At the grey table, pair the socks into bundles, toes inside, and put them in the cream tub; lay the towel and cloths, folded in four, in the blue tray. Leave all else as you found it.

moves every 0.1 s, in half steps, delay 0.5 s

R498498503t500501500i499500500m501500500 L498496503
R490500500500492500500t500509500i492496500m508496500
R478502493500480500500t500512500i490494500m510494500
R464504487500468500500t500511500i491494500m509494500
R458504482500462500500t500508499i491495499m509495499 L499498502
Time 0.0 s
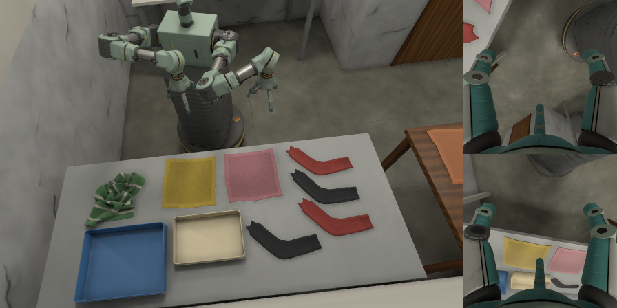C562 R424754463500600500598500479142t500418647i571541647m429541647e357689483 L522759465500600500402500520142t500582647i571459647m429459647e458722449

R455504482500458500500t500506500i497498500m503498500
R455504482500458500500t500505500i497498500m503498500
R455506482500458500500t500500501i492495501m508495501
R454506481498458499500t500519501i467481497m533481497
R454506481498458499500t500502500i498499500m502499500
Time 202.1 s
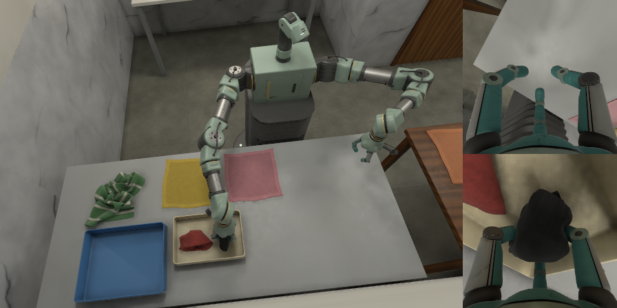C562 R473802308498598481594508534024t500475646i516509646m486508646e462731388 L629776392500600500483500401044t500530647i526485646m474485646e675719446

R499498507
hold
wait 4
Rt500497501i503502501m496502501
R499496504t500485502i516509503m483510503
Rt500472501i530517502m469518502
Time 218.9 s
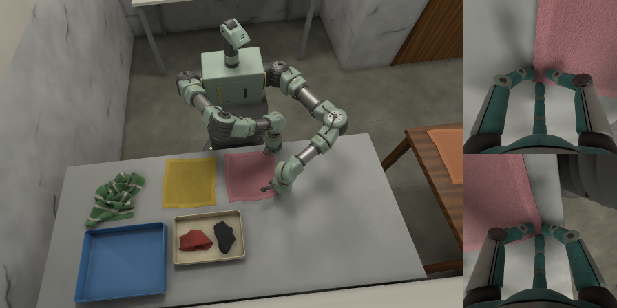C562 R529804416498600498564503577013t500480646i508505647m488507647e473712393 L535804359497600502423497564019t500520646i514491647m486492647e587727404

Rt500501500i497498498m504499498 Li495503500m505503500
Rt500511496i484491489m516492490 Li494503499m505503499
Rt500520490i473485478m527486479 Li494503499m506504499
Rt500525485i466482468m533483470 Lt500499500i496502498m504502498
Rt500519489m532486472 Lt500489496i484508490m516508490
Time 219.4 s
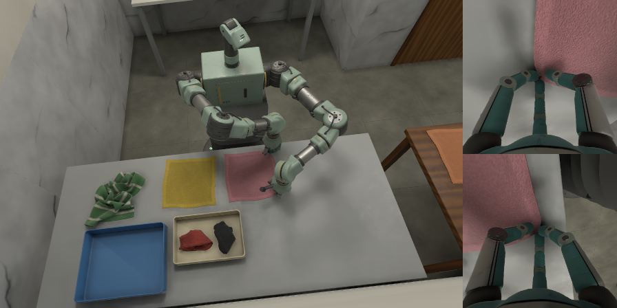C562 R528804415498600498564503577008t500479646i504502648m491504648e472712393 L534804359497600501423497564011t500520646i509495647m491495647e586727404

Rt500517490 Lt500479490i473514478m527515478
Lt500475486i466518470m534518470
hold
hold
R497496500 L498500503
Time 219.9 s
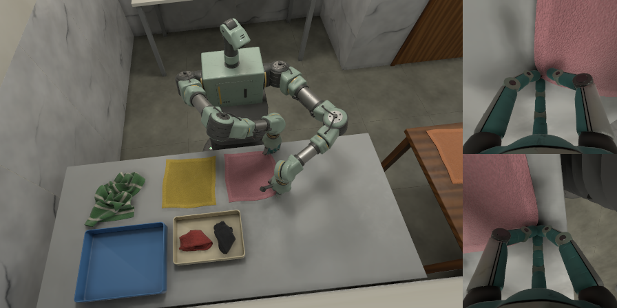C562 R528804415498600498564503577000t500489642i503497646m494499646e472712393 L534803359498600501423497564009t500521646i508497648m492497648e586727404

R496490499 L496494505i467516471
R496482499 L495486503
R493478499 L492480504
R493474499 L492474504
R490472500 L489472504
R488470499 L488470503
R486468499501500498500 L485468503500500497500
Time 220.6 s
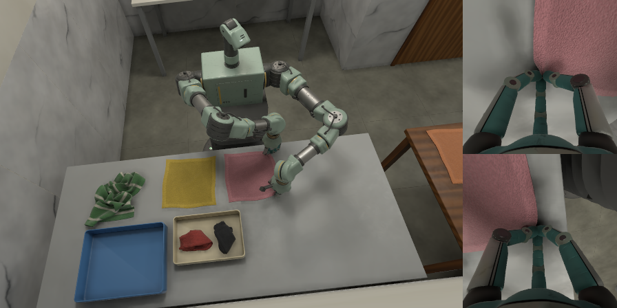C562 R528804415498600498564503577000t500489642i503498647m494499646e472711393 L534804360497600502423497564003t500515644i507499647m493499647e586727404

R481466498502500497500 L480466502
R477464497t500494504i497502500m503503501 L476464501498500496500
R472462496502500497500t500496504m505502501 L473460502
R470462496502500497500t500498504 L470460502497500498500
R476470499t500502502i499503499m504501499 L476468501497500498500
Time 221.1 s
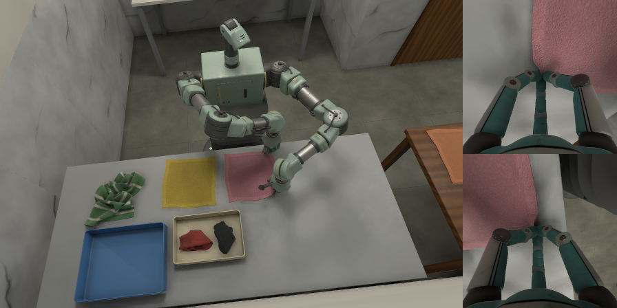C562 R527799414498600498564503577000t500489642i503498646m494499646e469708392 L533799360498600502423497564003t500515644i507499647m493499647e586724404

Rt500504500
Rt500506500
Rt500506499i497501498
Rt500506499
R499498502500496500500t500499499i503503498m496502498
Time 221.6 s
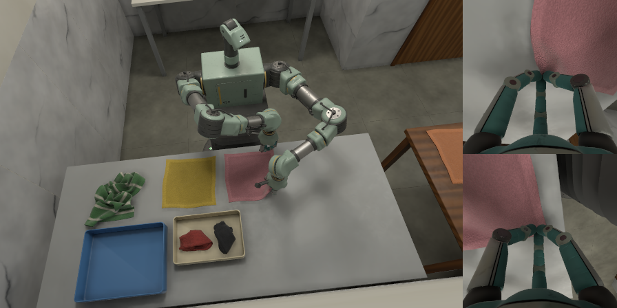C562 R522792413500600499564501577002t500485647i506500649m493502649e462703391 L528792360499600501423499564003t500515644i507499647m493499647e582719402

R501500498500484500500t500489499i510507498m489506498
R505502497500470500500t500481500i517510499m482510499
R508506496500460500500i515509500
R511508496500454500500
R511508496500452500500
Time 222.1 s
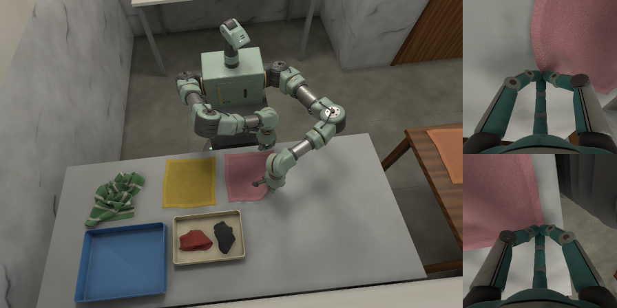C562 R521791413500600500564500577000t500491647i507503648m494504648e462703391 L527791360500600500423500564003t500515644i507499647m493499647e582719402

R509508495500452500500
R508508496498452499500
R507510498498452499500
R507512498500452500500
R507512498500452500500
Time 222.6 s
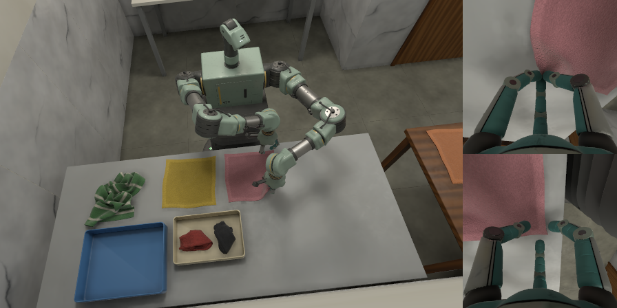C562 R523792412500600500546500589038t500473647i523513647m476514647e463704391 L527791360500600500423500564003t500515644i507499647m493499647e581719402

R505512497500452500500
R504512498500452500500
R503514500500452500500
R503514500500452500500
R500514500500452500500
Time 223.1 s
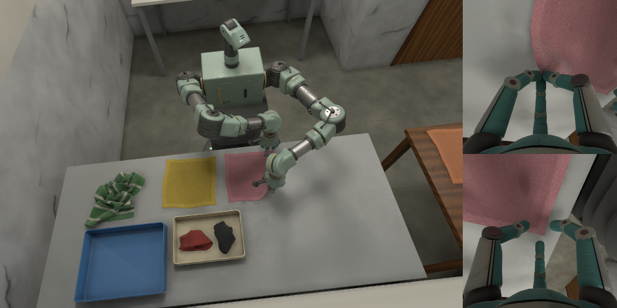C562 R525795411500600500515500599040t500472647i524514647m476514647e465706391 L527791360500600500423500564003t500515644i507499647m493499647e581719402

R500514500500456500500
R499514502500468500500
R499516502
R499518502
R499518502
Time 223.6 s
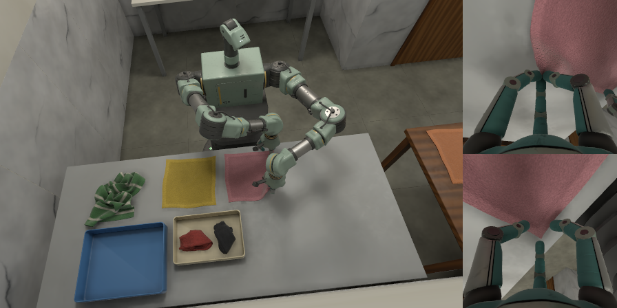C562 R526798410500600500482500598040t500472647i524514647m476514647e467708391 L527791360500600500423500564003t500515644i507499647m493499647e581719402

R499520502
R498518503
R498514503
hold
hold
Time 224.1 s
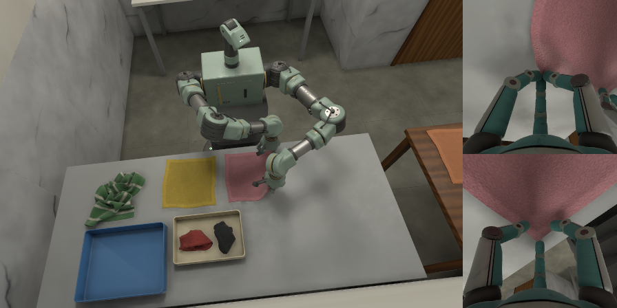C562 R526801410500600500465500594040t500472647i524514647m476514647e468710391 L527791360500600500423500564003t500515644i507499647m493499647e581719402

Rt500501500i499500500m501499500
R497504500t500505500i496498500m504498500
R496504499
Rt500505500i496498500m504498500
R494502498t500505500i496498500m504498500
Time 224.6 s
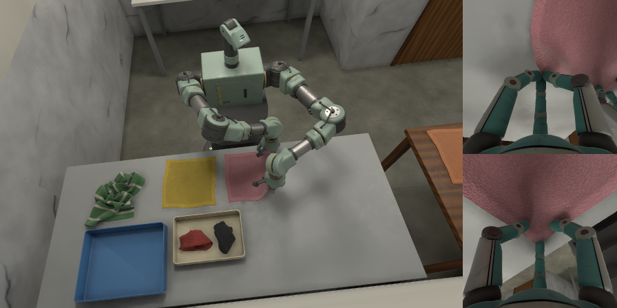C562 R526804410500600500465500594040t500472647i524513646m476514647e468711391 L527791360500600500423500564003t500515644i507499647m493499647e581719402

Rt500505500m504498500
R493502499t500505500i497498500m504498500
R493502499t500505500i497498500m504498500
R493502499t500505500i497498500m503498500
R494502498t500505500m503498500
Rt500505500i497498501m503498501
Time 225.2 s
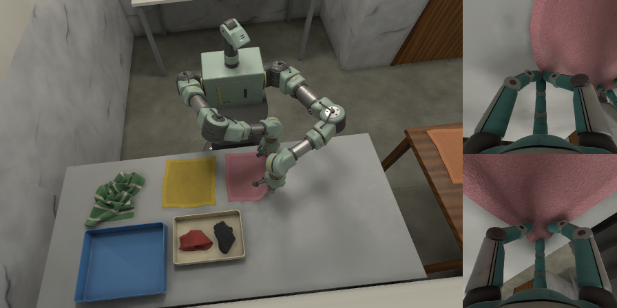C562 R526804410500600500465500594028t500479647i519511646m481511646e468711390 L527791360500600500423500564003t500515644i507499647m493499647e581719402

R494502498t500505500m503498501
Rt500505500i497498500m504498500
R493504499t500505500i496497500m505497500
Rt500506500i496497500m505497500
R494504501t500501499i496497500m505497500
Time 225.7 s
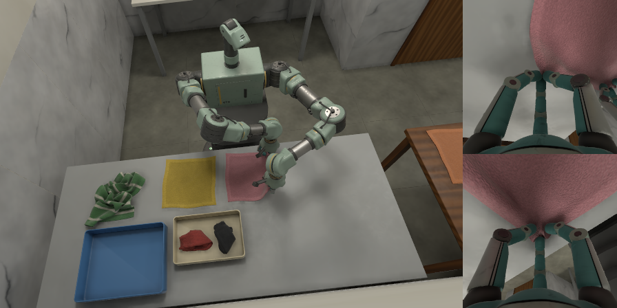C562 R526804409500600500465500594016t500486647i515509646m486509646e467711390 L527791360500600500423500564003t500515644i507500647m493499647e581719402

Ri495496500m506496499
Rt500504498i498498499m503498498
Rt500515493i486491491m515492490
Rt500524487i475485481m526486480
Rt500529481i468481472m533481471
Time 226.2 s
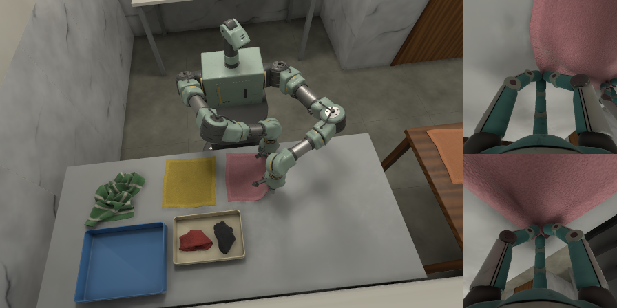C562 R525803409500600500465500594008t500490648i512508647m489507648e466711390 L527791360500600500423500564003t500515644i507500647m494499647e581719402

Ri469481473
Rm532480472
hold
hold
R495488503
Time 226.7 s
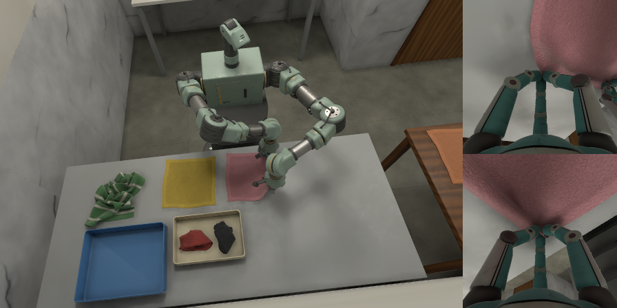C562 R525804408500600500465500594005t500492647i510507647m491507647e466711390 L527791360500600500423500564003t500515644i507500647m494499647e581719402

R493474502
R490462503 L496496502
R489454501 L493494502
R485454503 L490494503
R483456502 L488494503
R480458502 L487494500
R477462500 L486492502
R474466500501500496500 L482490501501500496500
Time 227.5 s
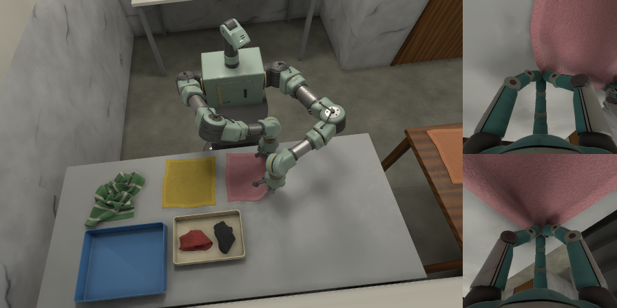C562 R524799408500600500465500594005t500492647i510508647m491507647e465708390 L527791360500600500423500564003t500515644i507500647m494499647e581719402

R470468499502500491500 L477486500501500493500
R463470499501500488500 L468482498501500488500
R457470499500500487500 L460478496500500487500
R452472500500500487500 L451474497500500487500
R447474499500500487500 L447472496500500487500
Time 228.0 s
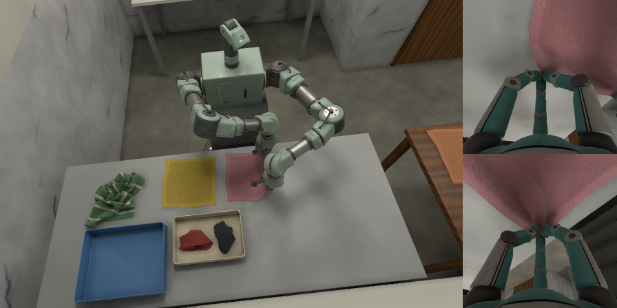C562 R521792408500600500465500594005t500492647i510508647m491507647e460703390 L525790360500600500423500564003t500515644i507500647m494499647e580718401

R446476498501500488500 L443472495500500487500
R443480498503500487500 L440474496501500486500
R444484497503500487500 L440480496501500486500
R446488498503500487500 L443484495501500486500
R448494497501500486500 L444490497500500487500
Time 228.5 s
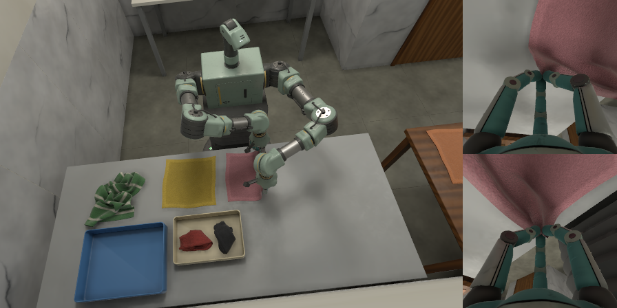C562 R513787408508600500465503594005t500492647i510507647m491507647e447699388 L518786359508600501424506564003t500515644i507500647m494499647e569714398

R450500499501500486500e421508496 L447496496501500486500
R452504500501500486500e423514498 L448502497501500486500
R452508500501500486500 L450508496501500486500
R453510498501500486500 L450512496501500486500
R454514500501500486500 L450516496500500484500
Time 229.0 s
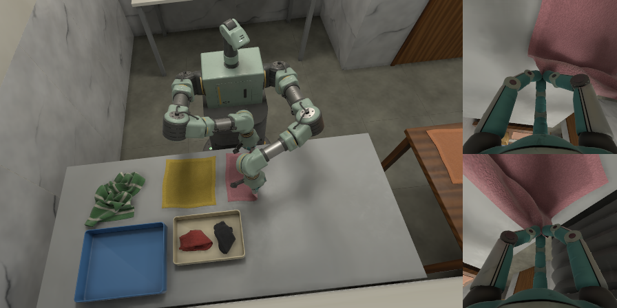C562 R503784407517598502466504594005t500492647i510507646m491506647e431699386 L507783358517598501424512564003t500515644i507499647m494499647e554710394

R456516498501500486500 L451518497500500484500
R457520499501500486500 L453518498500500484500
R459520501501500486500 L456520498501500486500
R462522500501500486500 L458520498501500486500
R464522500501500486500 L463524499500500487500
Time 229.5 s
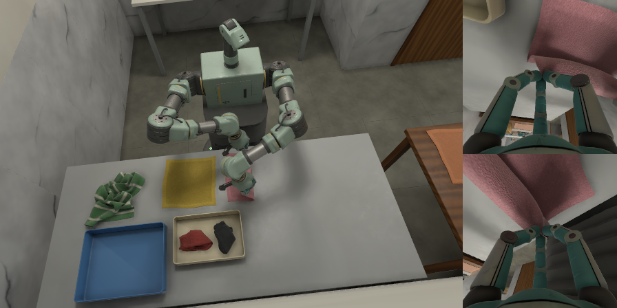C562 R493786406527596503466507594004t500492647i510507646m491506647e416703386 L497785356527596503426519564002t500514644i507499647m494499647e538711393

R467524500501500488500 L466526498500500490500
R469526501500500490500 L467528500499500492500
R470528502501500493500 L470530499499500492500
R472532500501500493500i470481474e453534511 L472532500499500492500
R473534502501500493500 L473536499501500493500e445554508
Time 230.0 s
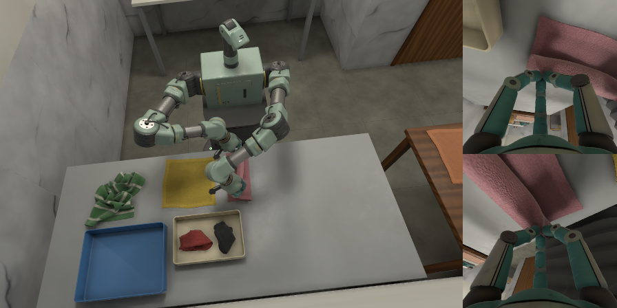C562 R486790406537593503467509594004t500492647i510507646m491506647e401710387 L488789356537593503428526564002t500514644i507499647m494499647e522715393

R473538502501500493500 L474538500501502493500e449562506
R478538503501500493500 L477540500501500493500e454566510
R484526500 L486528502
L493516502
R498504503
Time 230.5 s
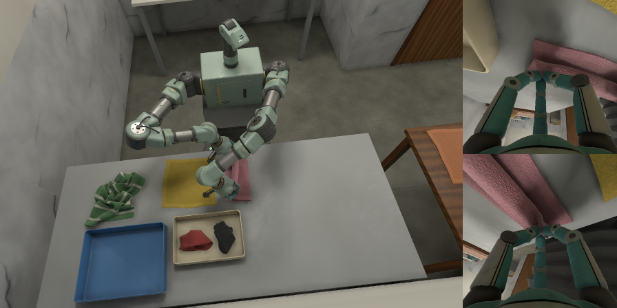C562 R479797405543590504468511594004t500492647i510507646m491506647e391717389 L482796355543590504430530564002t500514644i507499647m494499646e511722394

hold
hold
hold
R508496503 L508494503
R513492506 L515490504
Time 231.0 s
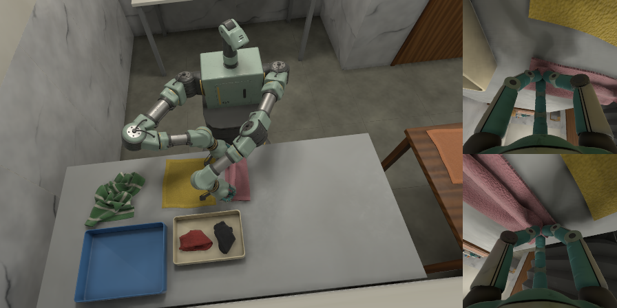C562 R476801405545589504468512594004t500492647i509507646m491506647e386723391 L479801355545589504431532565002t500514644i507499647m494499646e505729395

R521488506 L522486505
R523486506 L525484504
R523484506 L525484504
R521484506 L523484503
L516488502
R509492505 L510492503
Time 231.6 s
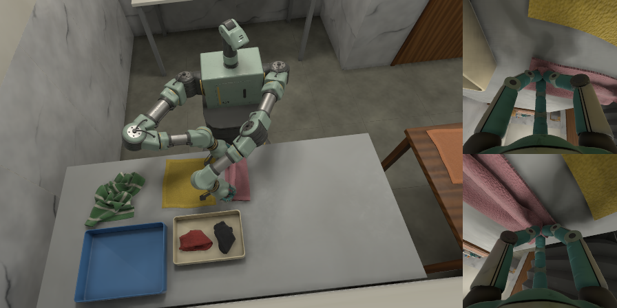C562 R477800405545589504468512594004t500492647i509507646m491506647e388722390 L480800355545589504431532565002t500514644i506499647m494499646e507728395

hold
hold
hold
hold
hold
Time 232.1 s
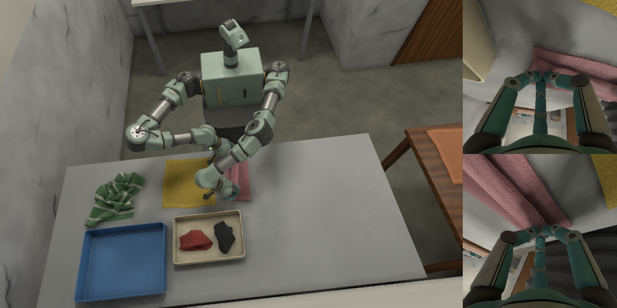C562 R481798406545589504468512594004t500492647i509507646m491506647e391721389 L484798355545589504431532565002t500515644i506500647m494499646e511725394

R503498502 L505498504
R504498501 L506498502
Lm531516472
L505498504
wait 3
R512484504 L513480503
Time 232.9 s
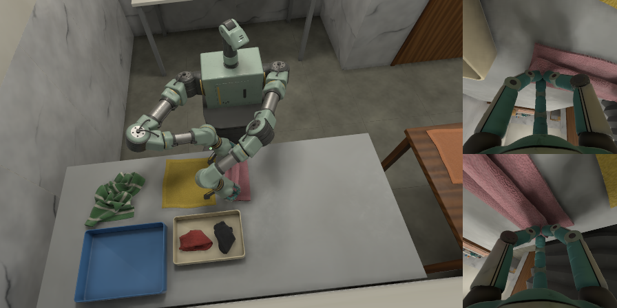C562 R481798405545589504468512594004t500492647i509507646m491506647e391721388 L484798355545589504431532565002t500515644i507500647m495499646e512725393

R522468505 L522464505
R529456505e524466496 L529452505
R529454505e522464497 L531450506500500500500
R526458505e517466498 L529454505
R522462505e516472500 L525458504
R519468505e513478500 L519466505
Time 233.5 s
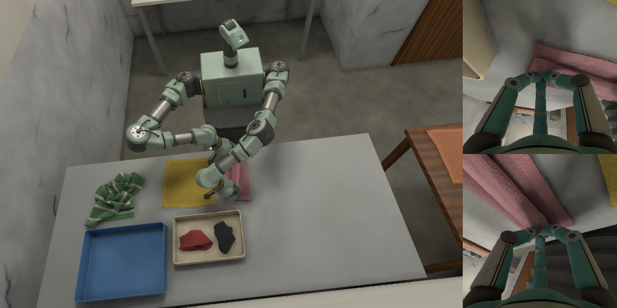C562 R482797406545589504468512594004t500492647i509507646m491506647e392720388 L485797355545589504431532565000t500515644i505499646m496500645e514723393

R516472502e510484500 L515472504
R513480503e506490499 L512478504
R509486502e503494500 L510484503
R505492504e500498500 L506490502
R502496504e497500500 L502496501
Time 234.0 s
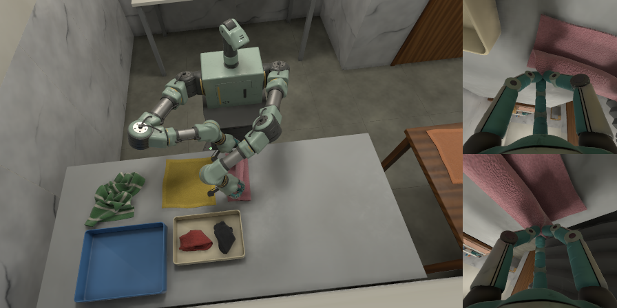C562 R487789406545589504468512594004t500492647i509507646m491506647e397713388 L490788355545589504431532565000t500515644i505499646m496500645e519716393

R498502503 L499502502
R496506502 L495506503
R492510501 L490512503
R490514503 L486516502
R486520502 L484522500
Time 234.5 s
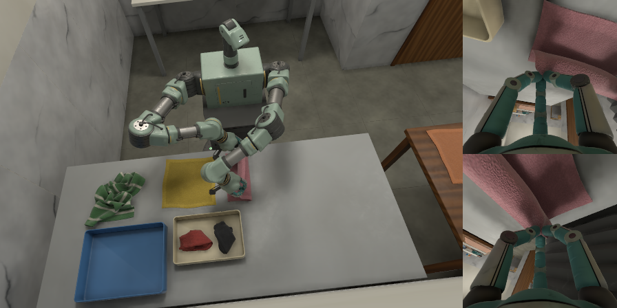C562 R489786406545589504468512594004t500492647i509507646m491506647e398712388 L492785356545589504431532565000t500515644i505499646m496500645e520714393

R483522502 L482524501
R486518502 L487518500
hold
hold
hold
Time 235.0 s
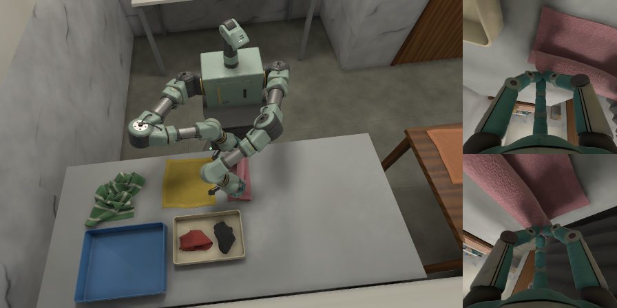C562 R487788406545589504468512594004t500492647i509507646m491506647e396713388 L490788355545589504431532565000t500515644i505499646m496500645e518717393

hold
R519482505 L519480505
R533468506 L535464507
R545456508 L548450507
R548456507e542470492 L549450508
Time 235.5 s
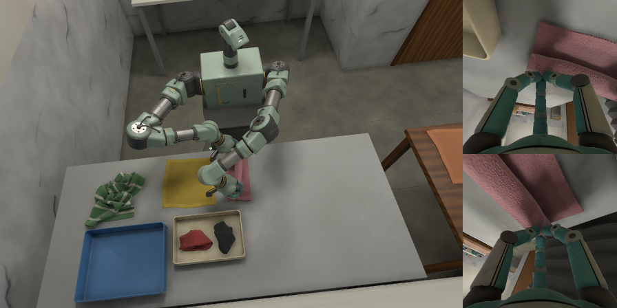C562 R485791406545589504468512594004t500492647i509507646m491506647e394716388 L488791355545589504431532565000t500515644i505499646m496500645e516719393

R542460508e537470496 L545454508
R533466506e530476498 L538462507
R525474504e521482499 L528472504
R519482505 L520480503
R512490504
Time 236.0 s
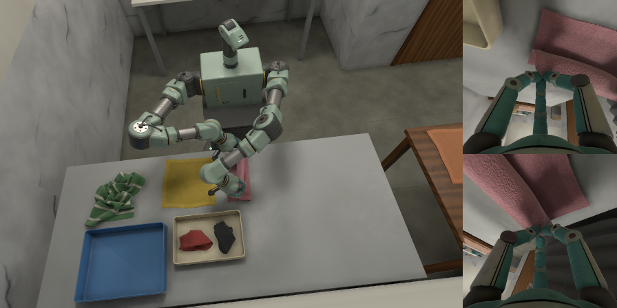C562 R489787406545589504468512594004t500492647i509507646m491506647e400712387 L492786356545589504431532565000t500515644i505499646m496500645e522713393

hold
R502500501 L500500503
R499504502 L498504503
R493510502 L493510502
R490514503 L492514501
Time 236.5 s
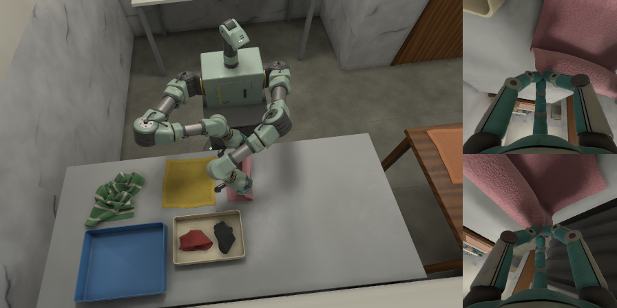C562 R495782407545589504468511594004t500492647i509507646m491506647e405708387 L498780356545589504431532565000t500515644i505499646m496500645e527709394

R486518502 L487520500
R482522501 L482524501
R476530501 L474532500
R472532500 L472536500
R477526500 L477528500
